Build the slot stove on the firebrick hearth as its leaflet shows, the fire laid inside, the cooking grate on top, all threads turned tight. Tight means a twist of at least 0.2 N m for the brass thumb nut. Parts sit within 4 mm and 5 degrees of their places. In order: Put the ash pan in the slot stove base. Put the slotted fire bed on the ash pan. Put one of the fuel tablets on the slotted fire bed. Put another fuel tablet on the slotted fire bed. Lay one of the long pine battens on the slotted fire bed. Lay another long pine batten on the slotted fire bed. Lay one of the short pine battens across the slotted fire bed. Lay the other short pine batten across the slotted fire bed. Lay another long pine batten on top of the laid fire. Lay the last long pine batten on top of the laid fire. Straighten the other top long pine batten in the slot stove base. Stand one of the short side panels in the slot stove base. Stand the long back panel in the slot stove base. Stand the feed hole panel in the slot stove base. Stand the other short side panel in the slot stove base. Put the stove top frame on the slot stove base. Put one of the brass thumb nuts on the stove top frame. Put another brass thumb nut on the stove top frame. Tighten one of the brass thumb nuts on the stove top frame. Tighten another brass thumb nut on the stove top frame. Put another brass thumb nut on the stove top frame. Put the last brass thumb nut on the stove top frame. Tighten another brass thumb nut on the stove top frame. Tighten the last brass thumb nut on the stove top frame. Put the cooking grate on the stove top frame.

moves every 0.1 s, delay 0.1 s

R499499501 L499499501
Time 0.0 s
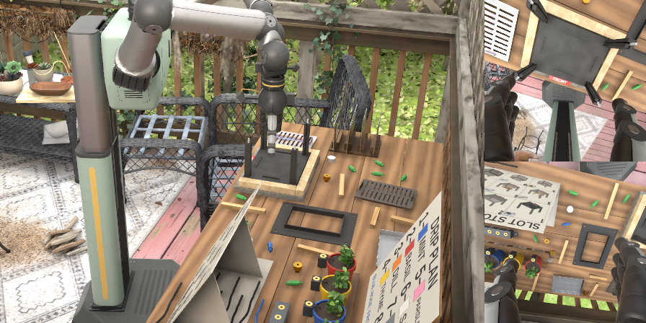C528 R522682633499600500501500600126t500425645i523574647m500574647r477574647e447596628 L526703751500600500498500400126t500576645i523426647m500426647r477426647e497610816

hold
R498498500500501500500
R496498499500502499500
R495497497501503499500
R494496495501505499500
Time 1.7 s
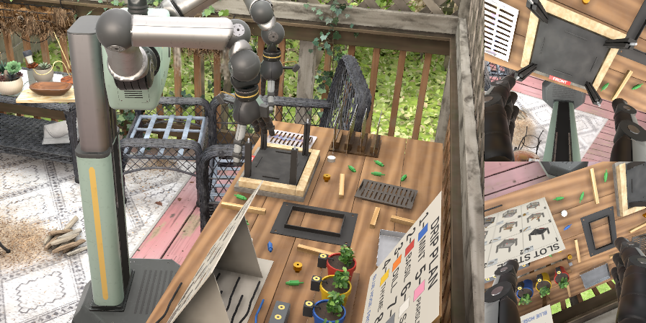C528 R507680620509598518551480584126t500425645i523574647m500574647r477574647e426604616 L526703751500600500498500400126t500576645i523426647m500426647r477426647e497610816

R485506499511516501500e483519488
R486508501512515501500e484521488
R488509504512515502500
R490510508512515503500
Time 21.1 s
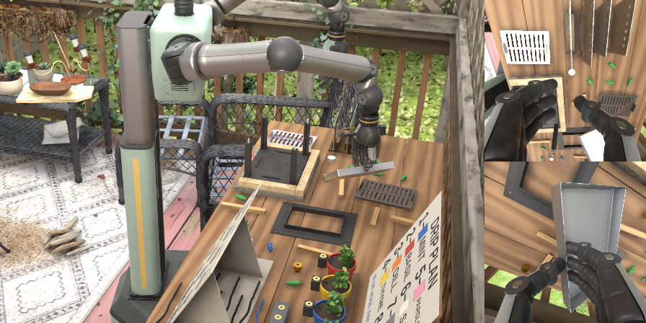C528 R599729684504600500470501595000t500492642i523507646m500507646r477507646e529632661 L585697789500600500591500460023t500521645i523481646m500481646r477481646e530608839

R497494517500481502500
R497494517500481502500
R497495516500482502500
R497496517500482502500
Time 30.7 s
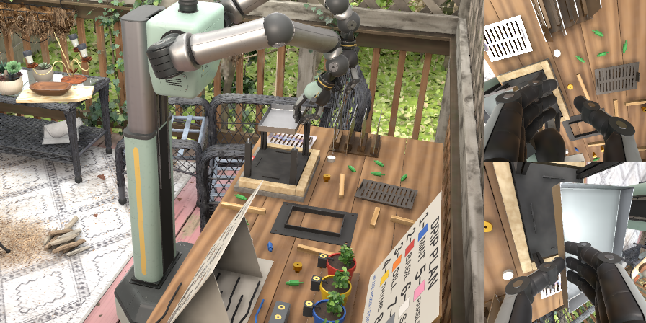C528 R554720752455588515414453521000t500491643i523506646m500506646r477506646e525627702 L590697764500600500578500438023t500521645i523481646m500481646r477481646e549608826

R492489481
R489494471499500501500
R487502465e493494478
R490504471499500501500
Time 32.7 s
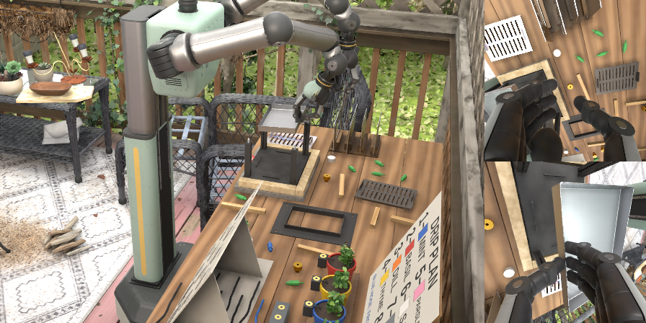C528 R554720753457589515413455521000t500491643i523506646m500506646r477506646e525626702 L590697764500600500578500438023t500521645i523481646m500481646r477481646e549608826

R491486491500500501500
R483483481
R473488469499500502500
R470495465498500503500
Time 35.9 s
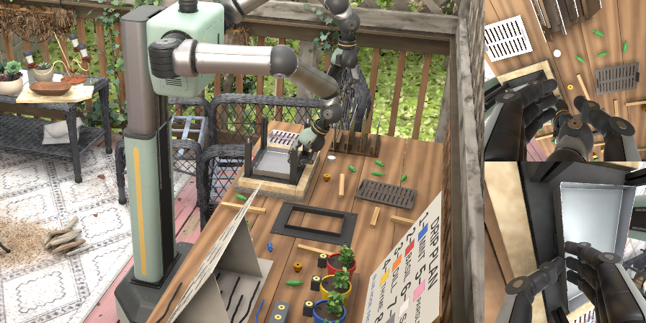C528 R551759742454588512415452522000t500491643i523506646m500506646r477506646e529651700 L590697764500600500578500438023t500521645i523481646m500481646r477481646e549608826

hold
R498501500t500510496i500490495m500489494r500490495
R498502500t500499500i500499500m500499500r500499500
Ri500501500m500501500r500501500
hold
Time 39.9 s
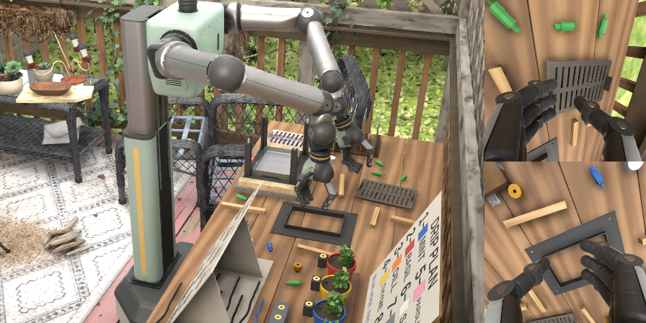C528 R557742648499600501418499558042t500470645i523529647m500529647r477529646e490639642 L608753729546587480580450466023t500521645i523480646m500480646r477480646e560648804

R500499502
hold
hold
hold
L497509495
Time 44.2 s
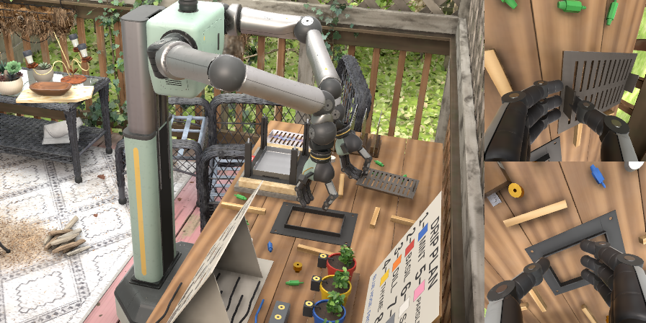C528 R558742648499600501418499558042t500470645i523529647m500529647r477529646e491639642 L606754724545587480579450465007t500513644i523488645m500488645r477488645e559652802

L487451511501507500500e502464517
L480458515502512501500
L475468519502515502500
L474475520502516502500
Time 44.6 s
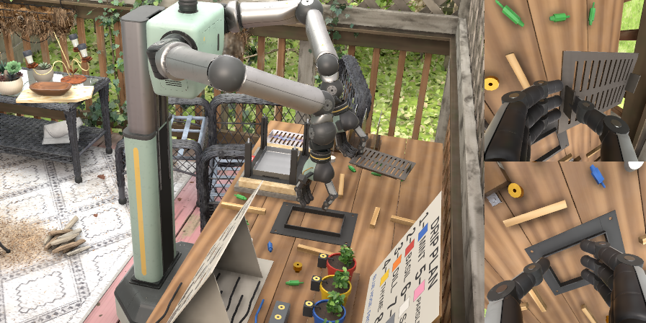C528 R558742648499600501418499558042t500470645i523529647m500529647r477529646e490639642 L599738728540589477575454453007t500513644i523488645m500488645r477488645e560640809

L475480520502517501500
L474482520501517501500
L474481519500517501500
L474481519500517502500
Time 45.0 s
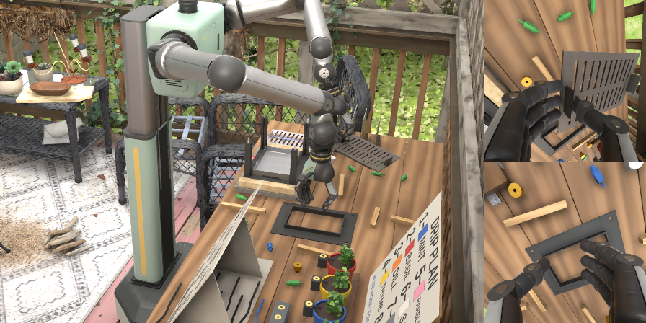C528 R558742648499600501418499558042t500470645i523529647m500529647r477529646e490639642 L588730736530591471563458434007t500513644i523488645m500488645r477488645e560631822

L474481519499517501500
L474482520499516501500e494489530
L474482520499517501500e493489530
L474482520498517501500e492492531
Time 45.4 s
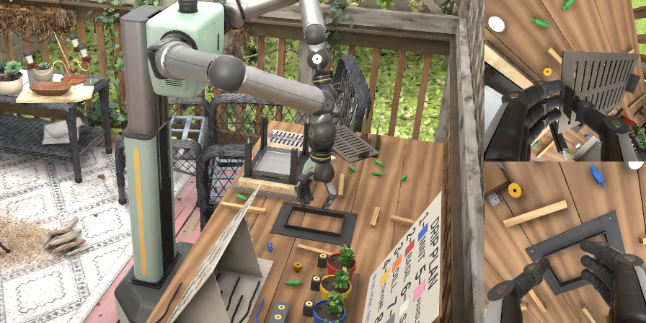C528 R558742648499600501418499558042t500470645i523529647m500529647r477529646e490639642 L576722745518592465543461419007t500513644i523488645m500488645r477488645e557624838

L474482519497517500500e491494532
L475482520497517500500e490496532
L474481520496517500500e489498533
L474481519495516500500e488500532
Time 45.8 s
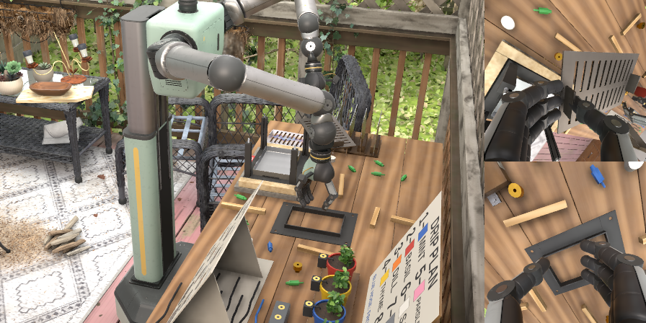C528 R558742648499600501418499558042t500470645i523529647m500529647r477529646e491639642 L564715753507591460522459411007t500513644i523488645m500488645r477488645e552621852

L474482519495516500500e487501531
L474482520495517500500e486503532
L474483520495517500500e485503531
L475484520494516500500e484505530
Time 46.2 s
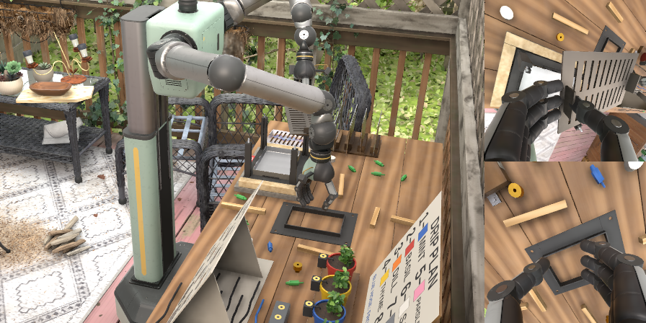C528 R558742648499600501418499558042t500470645i523529647m500529647r477529646e491639642 L553708761497589455500455411007t500513644i523488645m500488645r477488645e546621865

L474491520493516500500
L474500519493516499500
L479514516494513499500
L486527511496509500500
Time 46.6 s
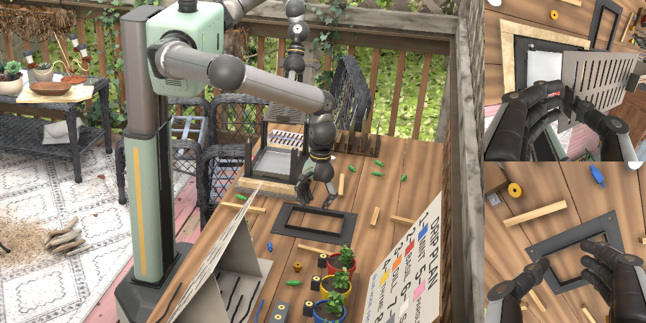C528 R558742648499600501418499558042t500470645i523529647m500529647r477529646e491639642 L544707768488586450481449416007t500513644i523488645m500488645r477488645e542624875

L493530505497504501500
L497524501e505513497
L499514501
L499504501498500500500
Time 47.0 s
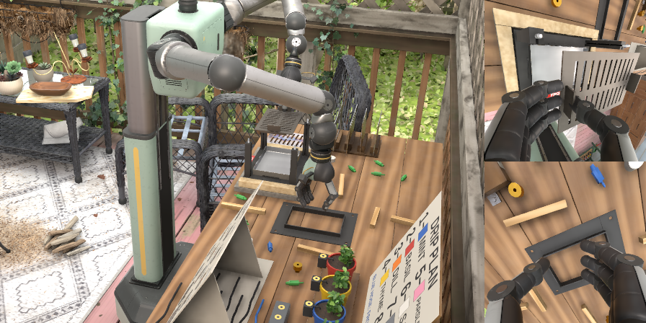C528 R558742648499600501418499558042t500470645i523529647m500529647r477529646e491639642 L541720770485585450477447418007t500513644i523488645m500488645r477488645e543631876

hold
hold
L499498501498500501500
hold
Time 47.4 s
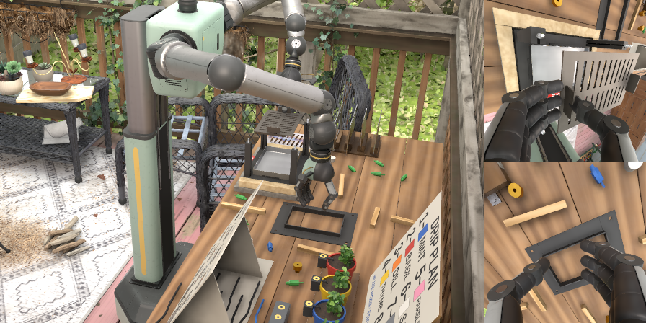C528 R558742648499600500418499558042t500470645i523529647m500529647r477529646e491639642 L541720770485585449477447419007t500513644i523488645m500488645r477488645e543632877

L499498501498500501500
hold
L498505501499500501500
L499519502501500500500
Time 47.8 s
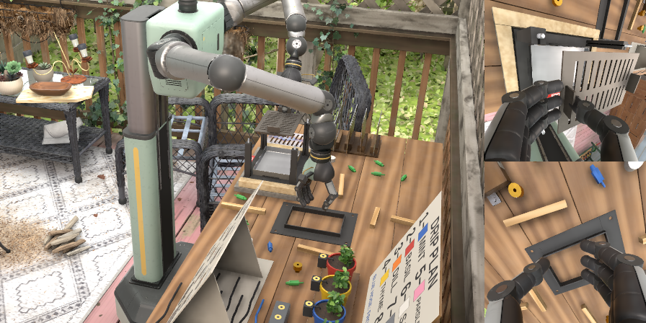C528 R558742648499600500418499558042t500470645i523529647m500529647r477529646e491639642 L541720770484585449477447419007t500513644i523488645m500488645r477488645e543632877

L499530503502500499500
L500533503503500499500e513517485
L500530502502500500500e511521488
L499526502500500500500e507520493
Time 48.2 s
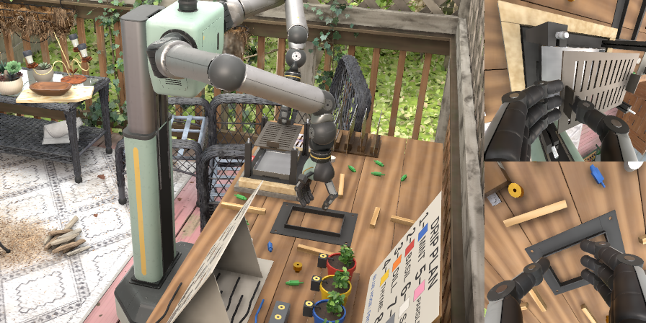C528 R558742648500600500418499558042t500470645i523529647m500529647r477529646e491638642 L542735771485588455476452415007t500513644i523488645m500488645r477488645e549639871

L498522502e503517496
L498520501e503515496
L499520501e502518498
Re503501503 L499519501e502524500
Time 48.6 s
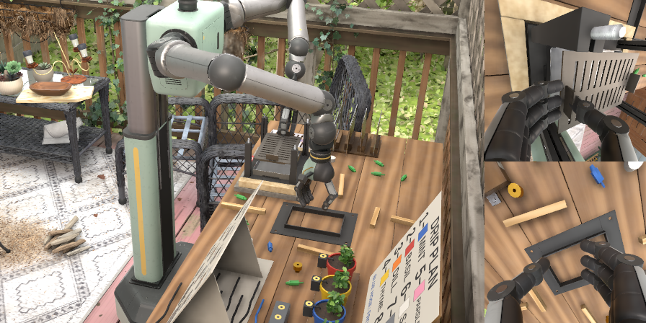C528 R558742648500600500418499558042t500470645i523529647m500529647r477529646e491638642 L541746771485588455476453415007t500513644i523488645m500488645r477488645e551645869

Re503502503 L499518500e501524501
Re502501502 L499513499e502516498
Re503502502 L499509499497500500500e501511498
Re503502502 L499507499496500500500e500510501
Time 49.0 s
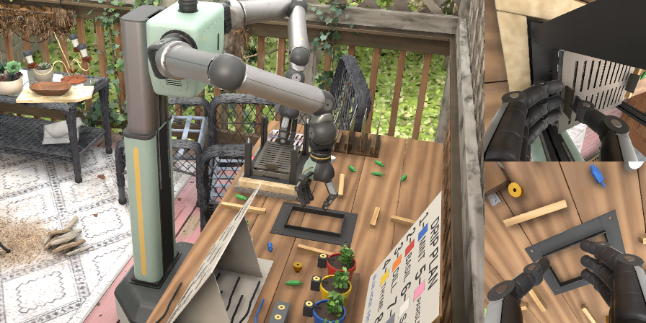C528 R558742648499600500418499558042t500470645i523529647m500529647r477529646e491639642 L541753770485588455476452415007t500513644i523488645m500488645r477488645e552652868

L498506500496500501500e499510505
L499504501495500501500e498509506
L500502502e497506506
L499502502497499501500e499506503
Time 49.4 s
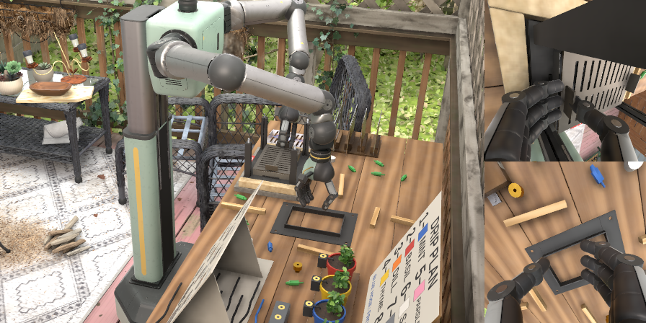C528 R558742648499600500418499558042t500470645i523529647m500529647r477529646e491639642 L541755770485586451476449417007t500513644i523489644m500489644r477489645e551654870

Le500504500
Lm500511496r500511496
hold
L499493500
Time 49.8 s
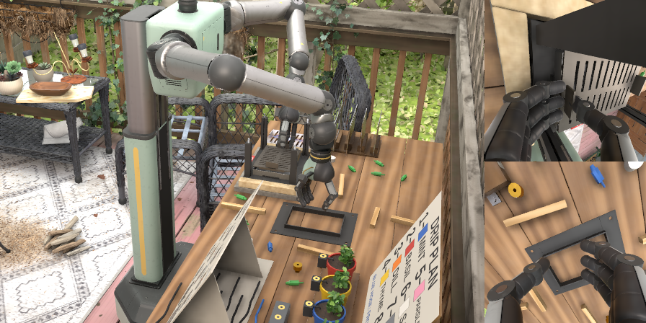C528 R558742648499600500418499558042t500470645i523529647m500529647r477529646e491639642 L541756770485586451477449417005t500514644i523491643m500491643r477491644e551655871

L498482500
L498468499
L498457499498501500500
L499452500
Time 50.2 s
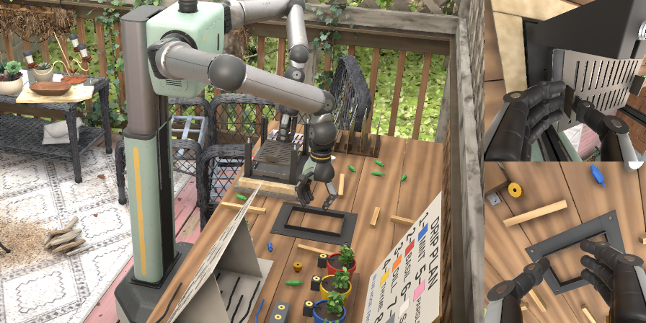C528 R558742648499600501418499558042t500470645i523529647m500529647r477529646e491639642 L541747770485586451477449417005t500513644i523491643m500491644r477491644e550651872

L499451500
L498456500499500501500
L498462499
L499470499e496483499
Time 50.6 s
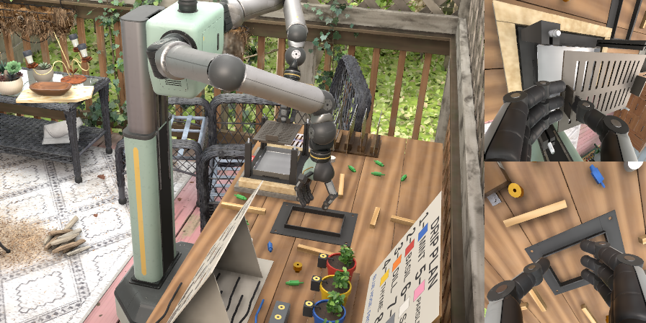C528 R558742648499600500418499558042t500470645i523529647m500529647r477529646e491639642 L541728770485586451476449417005t500513644i523491643m500491644r477491644e547642876

L499478500e496488500
L499486501498501500500e497496500
Re502505503 Le497501501
hold
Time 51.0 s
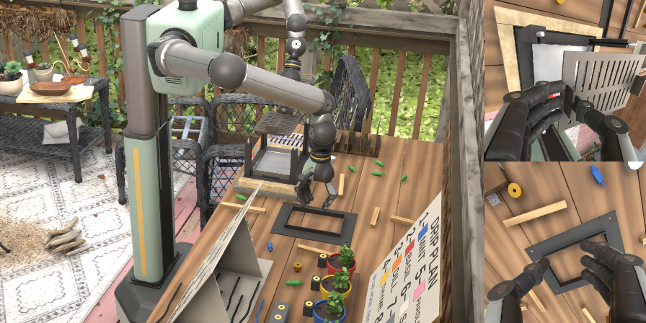C528 R558742648499600500418499558042t500470645i523529647m500529647r477529646e491638642 L541720770484586452475449417005t500513644i523491643m500491644r477491644e545636876

hold
hold
hold
hold
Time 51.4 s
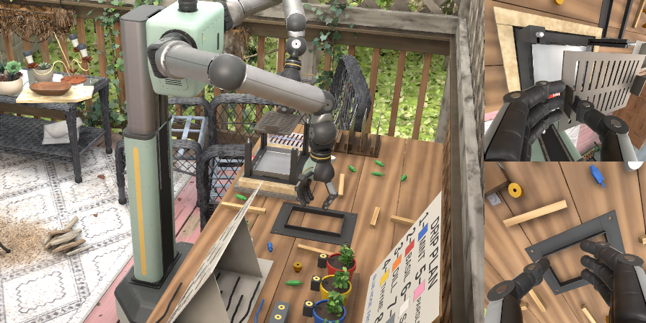C528 R558742648499600500418499558042t500470645i523529647m500529647r477529646e491639642 L541720770484586452475449417005t500513644i523491643m500491644r477491644e545636876

L499498500
hold
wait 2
L499512502502499500500
L500526504505499499500
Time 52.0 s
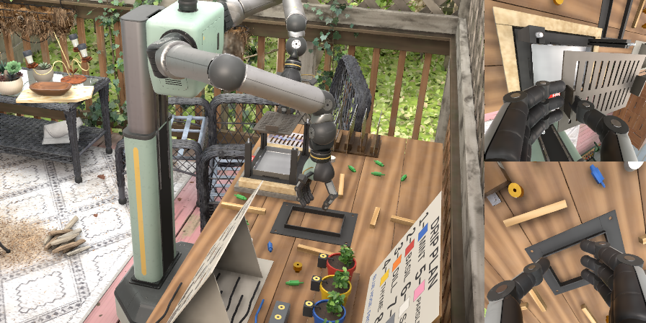C528 R558742648499600500418499558042t500470645i523529647m500529647r477529646e491639642 L541721769485586452475450417005t500513644i523491643m500491644r477491644e546636875

L500532505506499498500
L501532504505498498500
L499528503
L499523502500500500500
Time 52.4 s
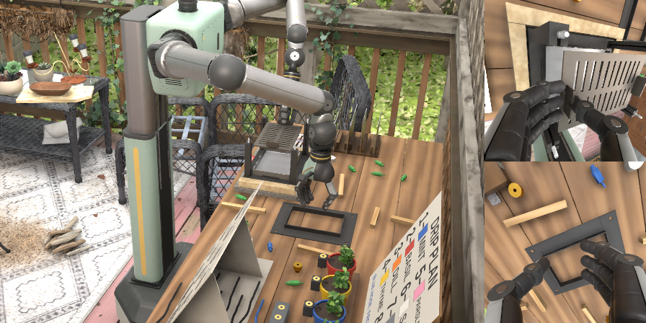C528 R558742648499600501418499558042t500470645i523529647m500529647r477529646e491639642 L541734771487591460476458412005t500513644i523491644m500491644r477490644e550640869

L499520501
L499520501
L499520501
Re503501503 L499519500e504510494
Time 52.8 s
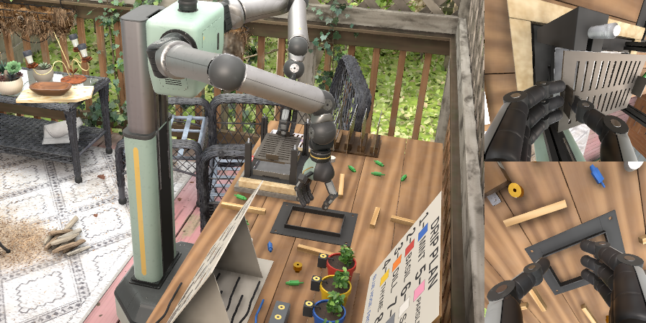C528 R558742648499600500418499558042t500470645i523529647m500529647r477529646e491639642 L541745772488592462476460412005t500513644i523491644m500491644r477491644e553646866

Re503501503 L499515499e504508493
Re503502502 L498510498e502509496
Re503502502 L498508499497500500500e500510500
Re503502502 L499507500495500501500e498510504
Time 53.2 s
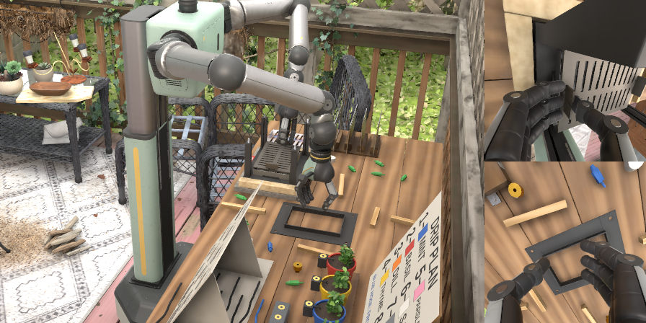C528 R558742648499600501418499558042t500470645i523529647m500529647r477529646e491639642 L541753771488592462476460412005t500513644i523491644m500491644r477490644e554650863

L499505501495499501500e496508507
Re503501502 L499503502495499501500e497509506
L499501502
hold
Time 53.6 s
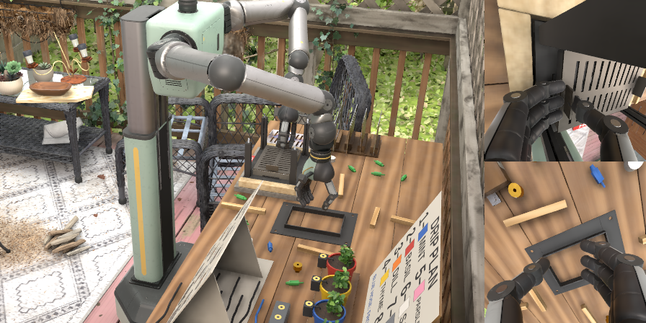C528 R558742648499600500418499558042t500470645i523529647m500529647r477529646e491639642 L541756771487590458477456413005t500513644i523491644m500491644r477491644e554652865

hold
hold
L499502501500500500500t500476486i500508497m500508497r500509497
Lt500488494i500501500m500501500r500501500
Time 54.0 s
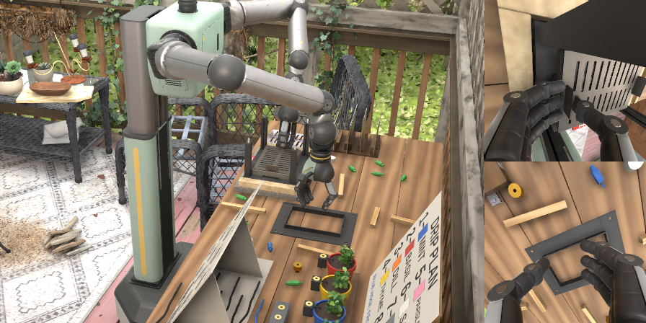C528 R558742648499600501418499558042t500470645i523529647m500529647r477529646e491639642 L541756771487590458477456413004t500513644i523491644m500491644r477491644e553652866

Lt500502499i500492502m500493502r500493502
Lt500508501i500489503m500490503r500490503
L499502501t500509500i500488503m500488503r500488503
Lt500508501i500491503m500490503r500486504
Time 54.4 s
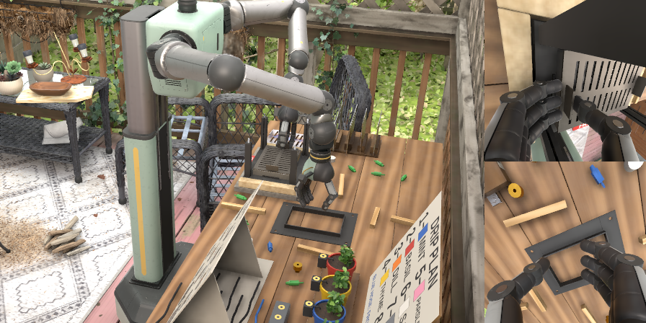C528 R558742648499600501418499558042t500470645i523529647m500529647r477529646e491639642 L541756770487590458477456413018t500518644i523483646m500483646r477490643e554652866

Lt500504501i500497501m500496501r500484505
L499499502t500501500m500500501r500483505
L499488504501499500500t500499500i500501500m500501500r500482505
L500475508502496501500r500490502
